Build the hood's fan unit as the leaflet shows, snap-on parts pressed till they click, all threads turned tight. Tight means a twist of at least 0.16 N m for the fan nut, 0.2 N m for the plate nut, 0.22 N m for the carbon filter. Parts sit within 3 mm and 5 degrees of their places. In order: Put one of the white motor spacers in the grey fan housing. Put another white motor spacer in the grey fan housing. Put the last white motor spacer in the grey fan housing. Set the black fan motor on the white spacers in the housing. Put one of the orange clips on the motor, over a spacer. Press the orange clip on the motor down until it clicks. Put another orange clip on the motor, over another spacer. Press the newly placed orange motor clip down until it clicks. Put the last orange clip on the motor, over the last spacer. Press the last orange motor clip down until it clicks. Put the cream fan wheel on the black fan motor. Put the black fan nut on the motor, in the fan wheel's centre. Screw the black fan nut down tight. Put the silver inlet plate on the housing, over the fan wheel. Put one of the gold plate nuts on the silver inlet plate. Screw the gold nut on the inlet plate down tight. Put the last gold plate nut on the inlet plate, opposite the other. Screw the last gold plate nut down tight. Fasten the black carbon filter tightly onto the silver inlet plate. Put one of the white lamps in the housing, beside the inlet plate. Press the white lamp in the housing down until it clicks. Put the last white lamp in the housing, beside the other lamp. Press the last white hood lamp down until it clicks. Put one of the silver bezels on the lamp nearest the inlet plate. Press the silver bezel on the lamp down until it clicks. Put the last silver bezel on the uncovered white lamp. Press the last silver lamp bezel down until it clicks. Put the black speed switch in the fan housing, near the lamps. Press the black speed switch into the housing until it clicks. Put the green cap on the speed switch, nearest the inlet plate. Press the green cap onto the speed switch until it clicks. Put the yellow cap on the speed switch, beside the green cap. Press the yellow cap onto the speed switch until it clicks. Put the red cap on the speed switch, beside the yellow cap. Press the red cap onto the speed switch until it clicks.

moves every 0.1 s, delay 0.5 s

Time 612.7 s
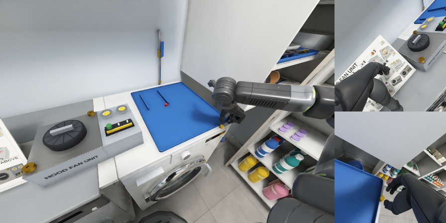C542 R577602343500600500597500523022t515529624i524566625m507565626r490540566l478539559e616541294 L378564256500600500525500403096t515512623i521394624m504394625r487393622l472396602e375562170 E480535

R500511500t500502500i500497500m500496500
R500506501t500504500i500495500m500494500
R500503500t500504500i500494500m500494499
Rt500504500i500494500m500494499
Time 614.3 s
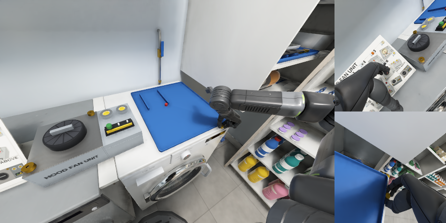C542 R577611343500600500597500523012t515532624i524560626m506557625r490540562l479539556e615545296 L378564256500600500525500403096t515512623i521394624m504394625r487393622l472396602e375562170 E480535

R486476497500494500500r500500499l500500499
R476480496500490500500t501506498
R465485493500486500500e486485511
R457488492500483500500e481480514
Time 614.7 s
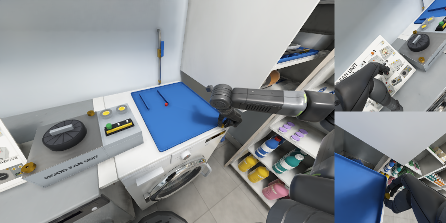C542 R577607343500600500597500523012t515532625i524560626m506557625r490542560l478540555e616544295 L378564256500600500525500403096t515512623i521394624m504394625r487393622l472396602e375562170 E480535

R450489491500479500500i499495498
R449489491500479500500
R448489490500478501500t501507498m500498499r500501499l501501499
R449489490500479501500t501508498
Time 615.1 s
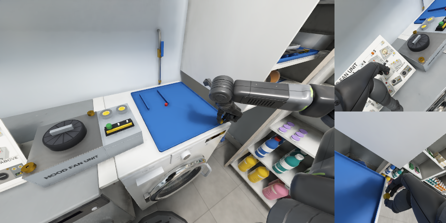C542 R566598341500600500593500537012t515532624i524560626m506557625r490541559l478540554e613540297 L378564256500600500525500403096t515512623i521394624m504394625r487393622l472396602e375562170 E480535

R449490490499479501500e469480514
R449489490499479500500r500500499l500500499
R450489490500479500500
R450489490500479500500
